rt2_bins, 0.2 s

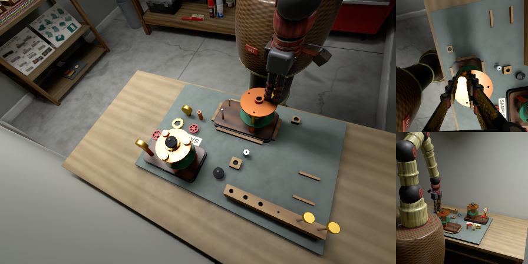R 378 234 182, 0 -1 -100, 98 21 0, 22. Base. Camera 753 421 668, -22 -47 -85, -72 67 -19

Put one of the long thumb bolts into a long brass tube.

0 128 128 128 128 128 128 184 128 128 128
